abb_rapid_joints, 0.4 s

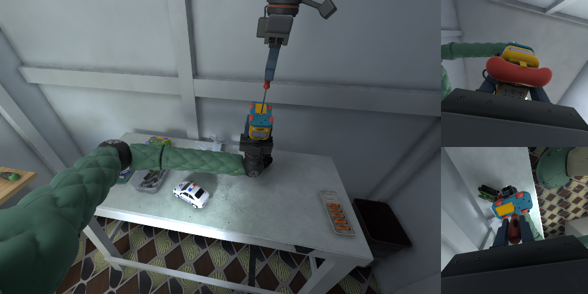R joints 122 34 -95 112 119 -91 -6, 629 -33 545, 1 3 -100, -99 12 -1, 22. L joints 67 27 -94 105 -114 -98 99, 651 -28 395, -1 0 100, -1 100 0, 57. Torso joints 669. Base. Head 9 39. Camera 149 13 688, 76 13 -64, 16 -99 0
T_ROB_R: MoveAbsJ [122.1,34.2,-94.5,111.6,118.5,-91.2,-6.2], vmax, fine, tool0;
T_ROB_R: g_MoveTo 21.6;
T_ROB_L: MoveAbsJ [67.4,26.9,-93.7,105.4,-114.3,-97.7,98.8], vmax, fine, tool0;
T_ROB_L: g_MoveTo 57.3;
Set_torso [668.9];
Set_base [0.0,0.0,0.0];
Set_head [9.4,39.0];

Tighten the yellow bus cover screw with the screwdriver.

T_ROB_R: MoveAbsJ [129.0,33.3,-103.0,112.1,122.3,-85.4,45.1], vmax, fine, tool0;
T_ROB_R: g_MoveTo 0.2;
T_ROB_L: MoveAbsJ [67.4,26.9,-93.5,105.6,-114.0,-97.6,98.8], vmax, fine, tool0;
T_ROB_L: g_MoveTo 47.4;
Set_torso [670.0];
Set_base [-0.1,0.0,0.0];
